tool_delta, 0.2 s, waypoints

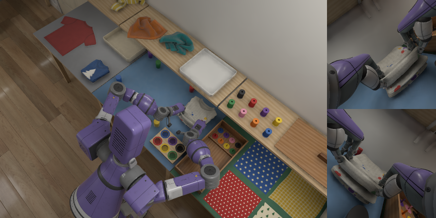R 246 1556 693, 21 94 27, 52 -34 78, 3, tips 15 34 126, 21 53 126, 4 50 127, -13 47 122. L 140 1556 795, 27 94 21, -79 34 -51, 3, tips 15 -34 125, 21 -52 126, 5 -52 126, -13 -47 122. Base. Camera 2353, 1 88 47, 100 -1 0

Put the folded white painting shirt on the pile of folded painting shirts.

R500493500503500500497t501519494i499489496m500494496r500500500 L500507500497499500497t502482494i499510496m500505498r500499500 B500500500
